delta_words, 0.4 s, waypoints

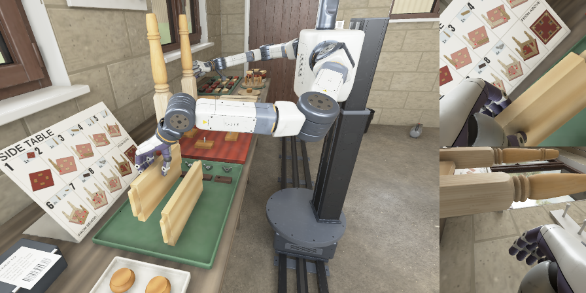R -186 285 1393, -87 47 -14, -15 -52 -84, 60, tips 15 9 124, 21 84 126, 4 84 126, -13 85 121, -27 87 109. L -189 378 563, -2 100 -2, 92 1 -39, 15, tips 16 -33 124, 21 -64 125, 4 -62 125, -12 -60 121, -28 -61 109. Base. Camera 1284, -2 47 88, 100 3 0

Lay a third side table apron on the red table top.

R right 1 away 1t500500500i500500500m500500500l500500500 L right 29 up 4 away 89 tipnear 2 cw 17 tipleft 1 close 15t498483494i500511497m500503498r500502499l500500500 B500500500
